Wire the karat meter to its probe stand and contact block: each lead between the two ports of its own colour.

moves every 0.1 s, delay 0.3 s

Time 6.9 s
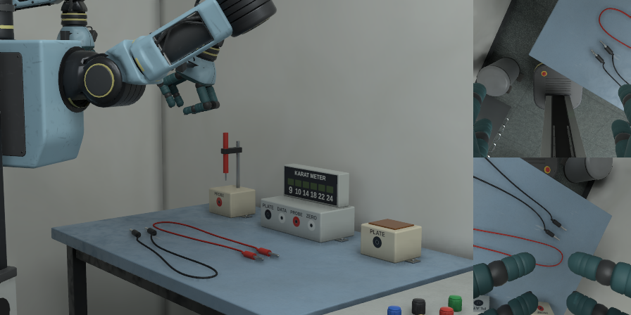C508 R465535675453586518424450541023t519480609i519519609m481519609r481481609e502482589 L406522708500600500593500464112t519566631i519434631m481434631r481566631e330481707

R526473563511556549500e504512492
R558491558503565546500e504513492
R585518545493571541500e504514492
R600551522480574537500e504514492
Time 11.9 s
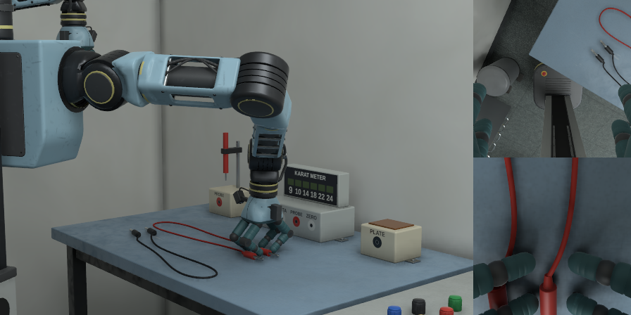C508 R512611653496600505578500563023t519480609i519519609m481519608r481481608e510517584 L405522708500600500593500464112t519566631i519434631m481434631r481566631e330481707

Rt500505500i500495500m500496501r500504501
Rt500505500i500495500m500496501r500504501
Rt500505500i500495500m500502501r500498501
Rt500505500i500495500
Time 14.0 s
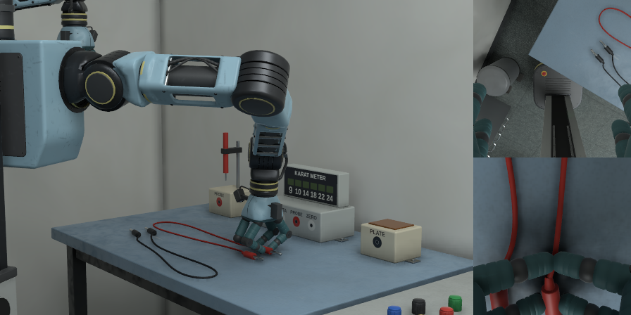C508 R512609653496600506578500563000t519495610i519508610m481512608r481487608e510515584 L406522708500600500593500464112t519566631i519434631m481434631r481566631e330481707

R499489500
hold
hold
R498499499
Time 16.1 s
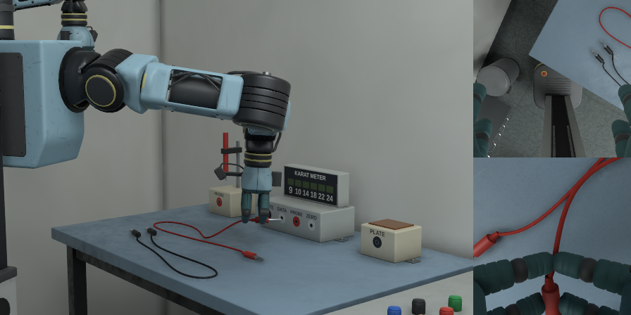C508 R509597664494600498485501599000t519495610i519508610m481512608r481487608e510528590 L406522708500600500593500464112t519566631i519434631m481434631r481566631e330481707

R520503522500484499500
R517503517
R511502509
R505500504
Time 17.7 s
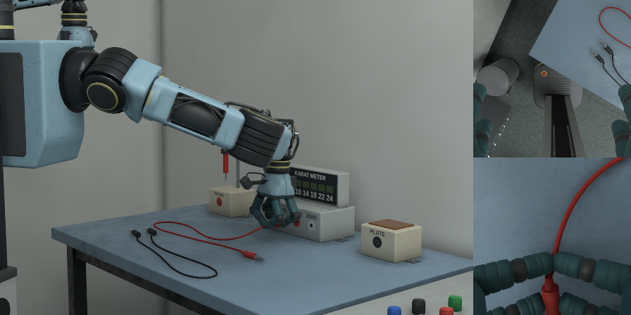C508 R521604679495600497446500584000t519495610i519508610m481512608r481487608e507542606 L406522708500600500593500464112t519566631i519434631m481434631r481566631e330481707

hold
hold
R499499500
hold
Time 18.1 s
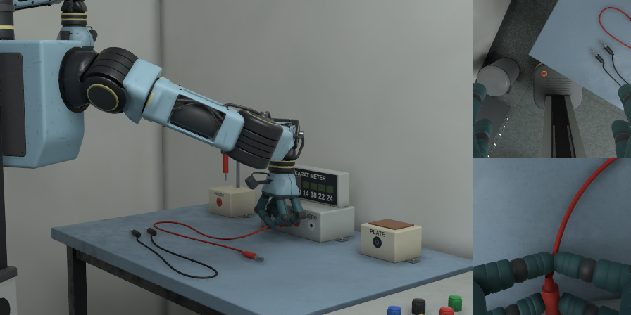C508 R523604680495600497446500584000t519495609i519508610m481512608r481487608e507543608 L406522708500600500593500464112t519566631i519434631m481434631r481566631e330481707

hold
R500499500501498499500t500510491i500484486m500487490r500513490
R501500501502496498500t500515485i500478476m500480481r500520481
R503500501502494497500t500517482i500476470m500478476r500523476
R504500501502493497500m500478476r500523476
R505500503502493497500i500476471
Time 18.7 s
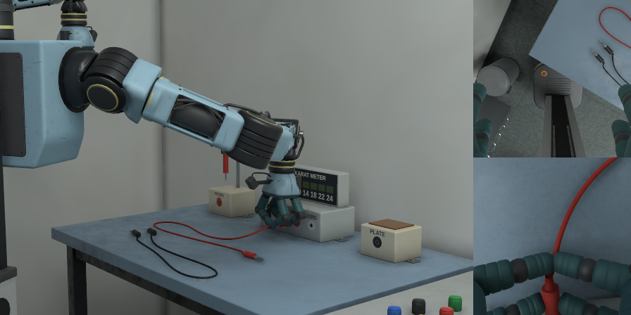C508 R524604681496600498445500583000t519496608i519507609m481511607r481488607e507543608 L406522708500600500593500464112t519566631i519434631m481434631r481566631e330481707

R506500504502494498500
R508500506m500479477
R508499507501498499500
R510499509
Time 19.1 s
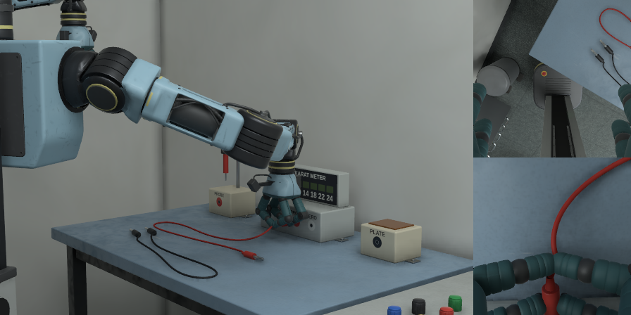C508 R525604681500600500439500579000t519496608i519506609m481510607r481488607e507543608 L406522708500600500593500464112t519566631i519434631m481434631r481566631e330481707

R511499509
R510499508
R506499505
hold
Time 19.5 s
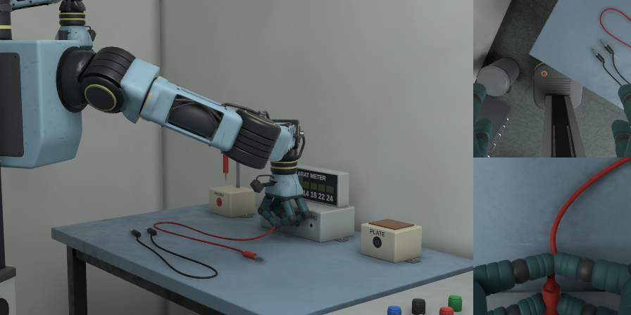C508 R527604683500600501438500578000t519496608i519506609m481510607r481488607e506543610 L405522708500600500593500464112t519566631i519434631m481434631r481566631e330481707

hold
hold
hold
hold
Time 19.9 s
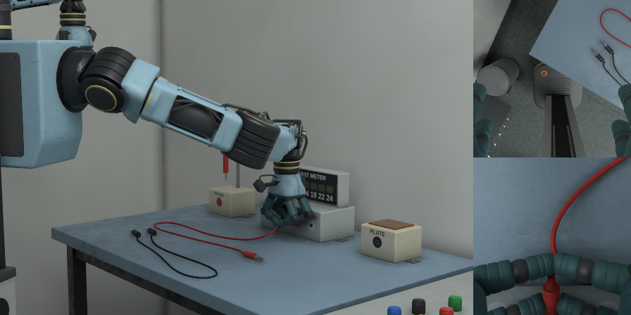C508 R528604683501600501438500578000t519496608i519506609m481510607r481488607e506543611 L405522708500600500593500464112t519566631i519434631m481434631r481566631e330481707

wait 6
R501499501t500515485i500477474m500480479r500522478
R499499500t500513488i500480479m500482483r500519483
R498499499t500511491i500483484m500485488r500516487
R497499498t500509493i500486488m500489491r500513491
Rt500506496i500490492m500493495r500509495
Rt500505497i500491494m500494496r500507496
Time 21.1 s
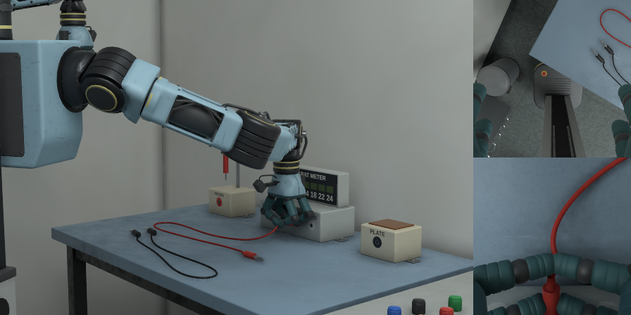C508 R528604683501600501438500578000t519496608i519506609m481510607r481488607e506543610 L405522708500600500593500464112t519566631i519434631m481434631r481566631e330481707

Ri500492494m500495497r500506496
Rt500504497i500493495m500496497r500505497
Rt500504497
Rm500497498r500504498
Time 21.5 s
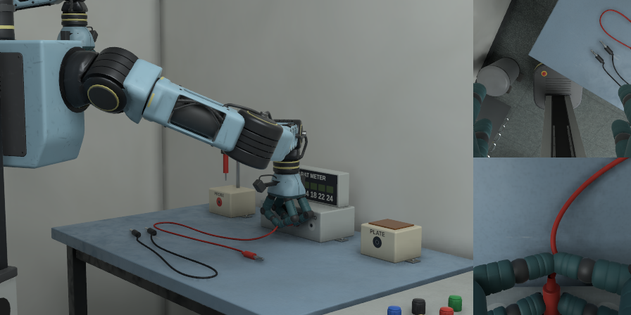C508 R528604683500600501438500578000t519496609i519507610m481512608r481487608e507543609 L406522708500600500593500464112t519566631i519434631m481434631r481566631e330481707

Rt500502498i500495496m500497498r500503498
Rt500495500i500502498m500501500r500499500
Rt500488500i500510499m500506501r500495501
R498499499t500486500i500512500m500507501r500494501
Ri500512500m500507501r500494501
Ri500507500m500503500
Ri500502500m500501500r500499500
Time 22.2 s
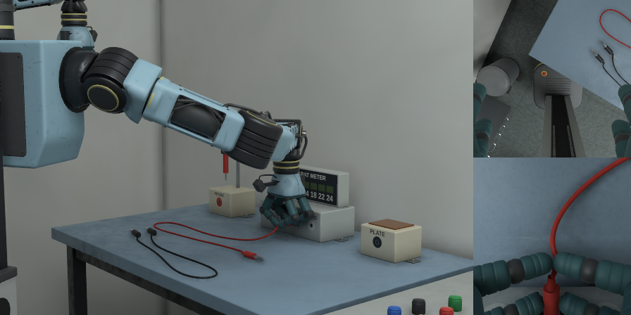C508 R528604683500600501437500578003t519491609i519510609m481514608r481485608e507543609 L406522708500600500593500464112t519566631i519434631m481434631r481566631e330481707

hold
hold
hold
R497495498
R495489497
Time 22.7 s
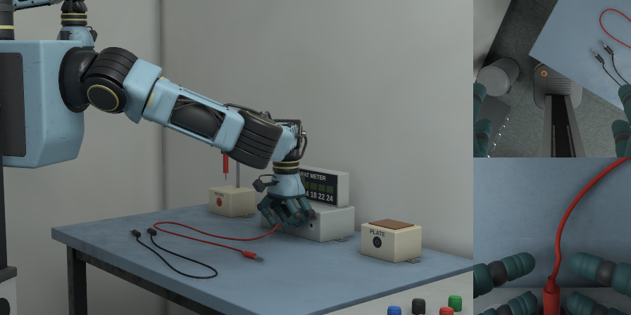C508 R528604683500600501437500578024t519480609i519520609m481519609r481480609e507543609 L406522708500600500593500464112t519566631i519434631m481434631r481566631e330481707

R488481491500500501500
R479474484499500501500
R470472475498505502500
R463475467498513503500
R463483465498524504500
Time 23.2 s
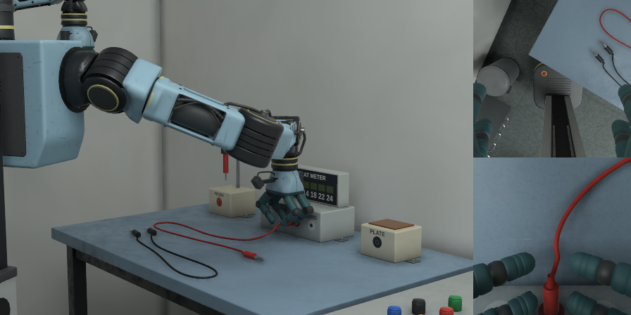C508 R526600682500600501437499578024t519480609i519520609m481519609r481480609e508540606 L406522708500600500593500464112t519566631i519434631m481434631r481566631e330481707

R469491468498533504500
R477497473498539503500
R483501477499542503500
R487503479499543502500
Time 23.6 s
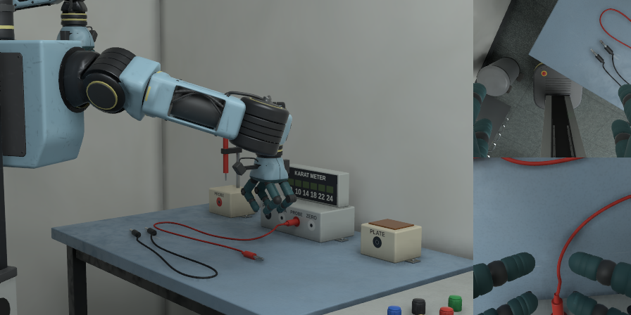C508 R514593671498600499452499588024t519480609i519520609m481519609r481480609e510532594 L406522708500600500593500464112t519566631i519434631m481434631r481566631e330481707

R489503481500543502500
R491503481500543502500
R492503481500543502500
R493503480500542502500
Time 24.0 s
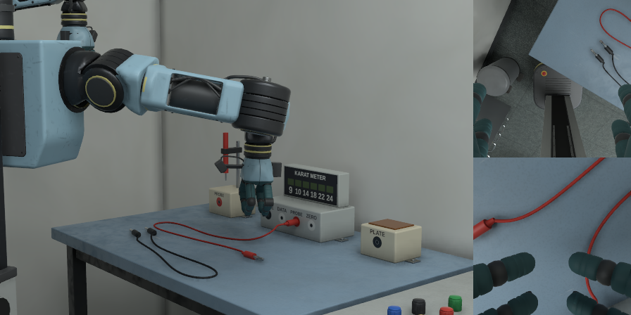C508 R509593664495600500499500600024t519480609i519520609m481519609r481480609e510523588 L406522708500600500593500464112t519566631i519434631m481434631r481566631e330481707

R493504479500541502500
R493508477500538501500e495471491
R492514474500533501500e494474490
R492517474501524501500e494481492
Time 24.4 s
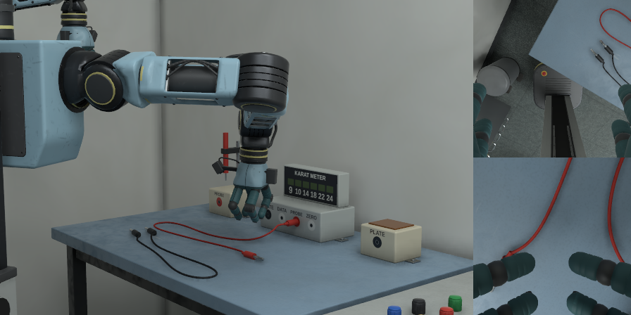C508 R506595658495600503547500588024t519480609i519520609m481519609r481480609e509511584 L406522708500600500593500464112t519566631i519434631m481434631r481566631e330481707

R492516477500514501500e496486495
R494511485
R496506492
R498502497500500500500
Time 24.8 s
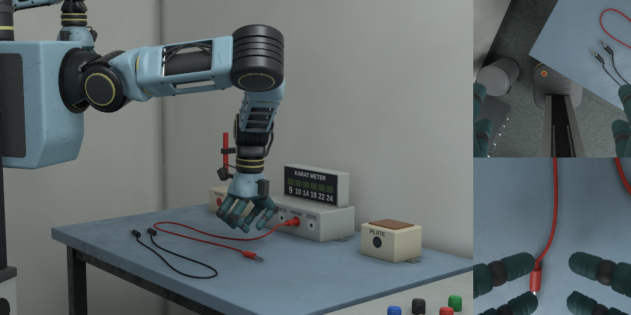C508 R504599649495600506575500566024t519480609i519520609m481519609r481480609e507503581 L406522708500600500593500464112t519566631i519434631m481434631r481566631e330482706

hold
hold
hold
R500506499
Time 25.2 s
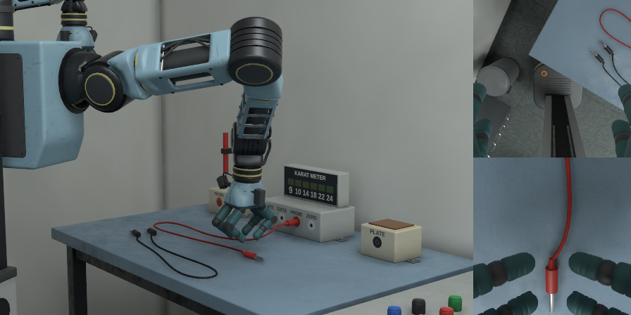C508 R504602647495600506577500563024t519480609i519520609m481519609r481480609e507503581 L406522708500600500593500464112t519566631i519434631m481434631r481566631e330482707

R501513499
R501520498500500499500
R500521498
R499519499
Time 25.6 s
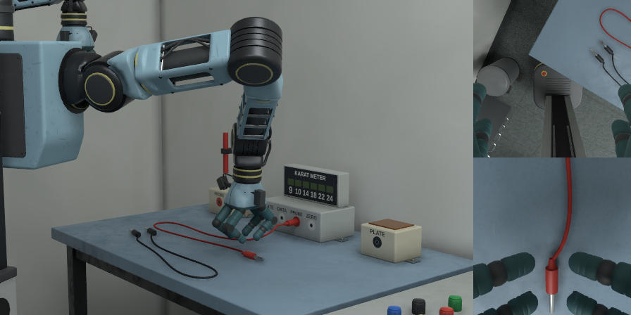C508 R504603646495600506577500563024t519480609i519520609m481519609r481480609e507503581 L406522708500600500593500464112t519566631i519434631m481434631r481566631e330482707

R499515499
hold
hold
R499502499500501500500
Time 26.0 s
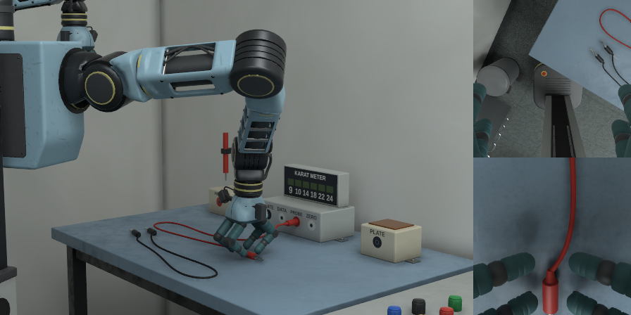C508 R504610646496600506577500564024t519480609i519520609m481519609r481480609e509508582 L406522708500600500593500464112t519566631i519434631m481434631r481566631e330482707

Rr500499501
hold
Rm500501502
Rt500505500i500495500m500496501r500504501
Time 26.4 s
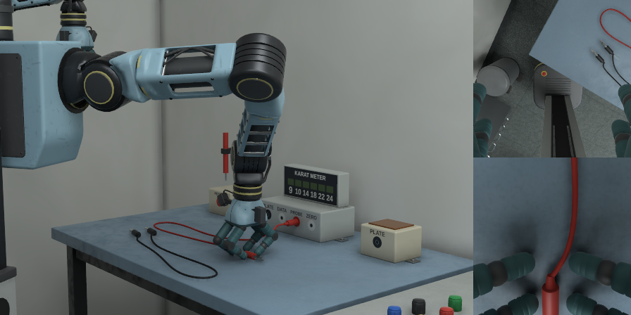C508 R504611646496600505578500563024t519480609i519520609m481519608r481481608e509510582 L405522708500600500593500464112t519566631i519434631m481434631r481566631e330482707

hold
Rt500505500i500495500m500496501
Rt500505500i500495500m500496501r500504501
Rt500505500i500495500m500496501r500504501
Rt500505500i500495500m500496501r500504501
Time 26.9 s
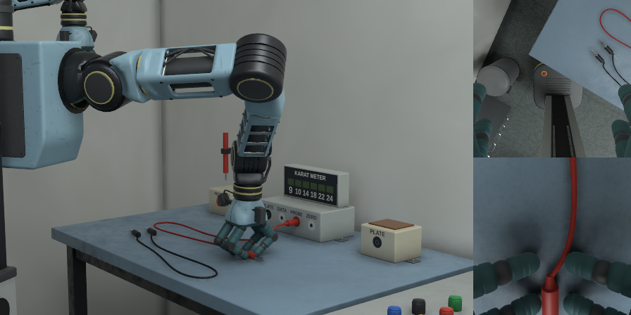C508 R504611646496600505578500563015t519485609i519516609m481515608r481485608e509510582 L405522708500600500593500464112t519566631i519434631m481434631r481566631e330482707

Rt500505500i500495500m500501501r500498501
Rt500505500i500495500
Rt500505500i500495500
Rt500505500i500494499m500502501
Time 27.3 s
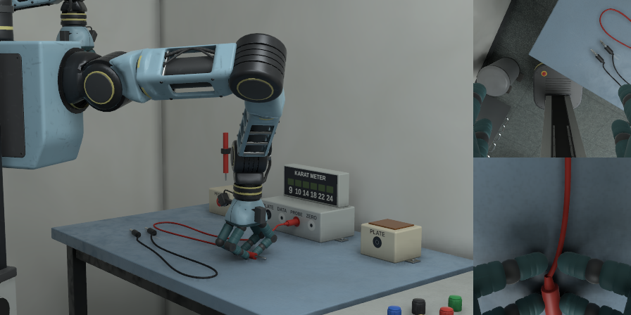C508 R504611646496600505578500563004t519491609i519511609m481513609r481487608e509510582 L405522708500600500593500464112t519566631i519434631m481434631r481566631e330482707

Rt500505499i500494499
Rt500506499
R499500499t500502498i500496497m500498500r500501500
R499497499t500504496i500493494m500495498r500505498
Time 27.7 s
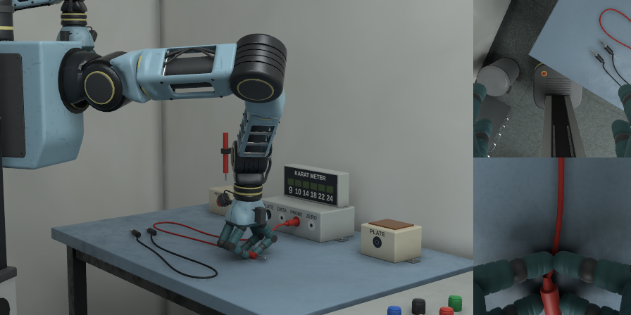C508 R504611646496600506578500563000t519495610i519508611m481514608r481485608e509510582 L406522708500600500593500464112t519566631i519434631m481434631r481566631e330482707

R499491499t500506494i500489492m500491496r500508496
R498484499
R498479499m500493496
R498477500
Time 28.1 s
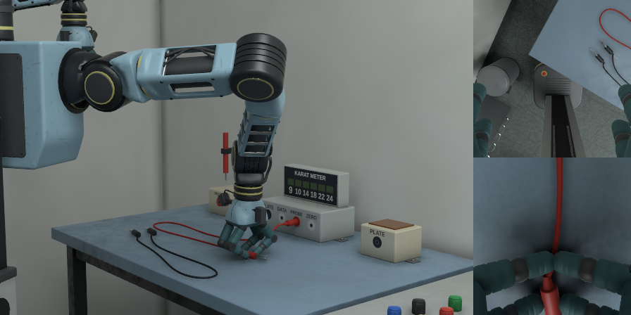C508 R504611646496600506578500563000t519495610i519508610m481512608r481486608e509509582 L406522708500600500593500464112t519566631i519434631m481434631r481566631e330482707

R499481500
hold
Ri500490492
hold
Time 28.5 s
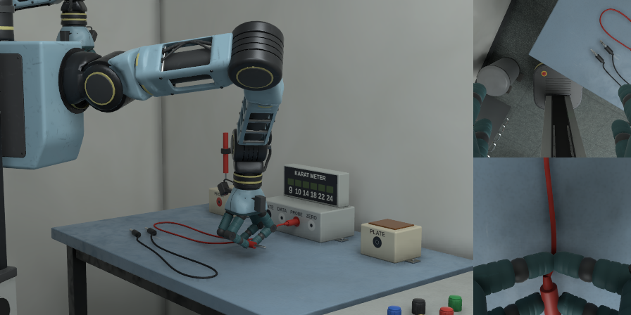C508 R504603646496600506578499563000t519495610i519508611m481511608r481487608e507503581 L405522708500600500593500464112t519566631i519434631m481434631r481566631e330482706

hold
R499499499
R498498500500499500500
R496496505501497499500
R492493512502493499500
R486489524503487497500
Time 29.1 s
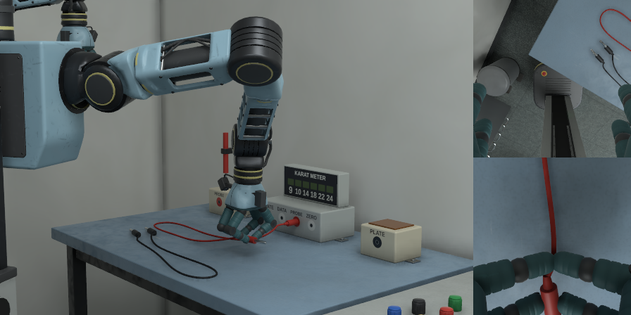C508 R504602646496600506578500563000t519495610i519508610m481511608r481487608e507503581 L406522708500600500593500464112t519566631i519434631m481434631r481566631e330482706

R480486536504482497500
R475488546506476496500
R471491553508473496500
R470495556509471496500
